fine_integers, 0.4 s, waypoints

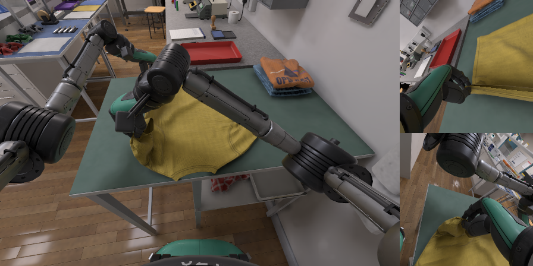R 382 161 998, 2 7 -100, 34 94 7, 0, tips 17 44 122, 21 59 125, 4 55 124, -12 52 122, -28 54 110. L 694 179 949, 3 -4 -100, -64 77 -5, 0, tips 17 -45 121, 21 -59 125, 4 -57 124, -12 -54 122, -27 -56 110. Base. Head 0 45. Camera 124 0 1315, 63 0 -77, 0 -100 0
38181,16103,99776,5380,30807,1076,0,1657,4411,12206,2063,5862,12545,353,5542,12444,-1232,5154,12191,-2787,5431,10956,69402,17938,94901,-10613,29378,-773,0,1715,-4478,12120,2150,-5879,12505,417,-5685,12365,-1234,-5407,12156,-2737,-5588,10960,0,0,0,-12,7846

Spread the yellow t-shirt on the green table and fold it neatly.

38447,13495,100551,6114,30643,1093,0,1800,5858,11578,2068,4566,12048,398,5150,12269,-1233,5150,12190,-2704,5463,10956,69596,16951,95348,-10652,29356,-750,4,1758,-5685,11592,2051,-4723,12085,434,-5428,12246,-1235,-5399,12157,-2736,-5582,10961,1,-8,-4,-13,7842
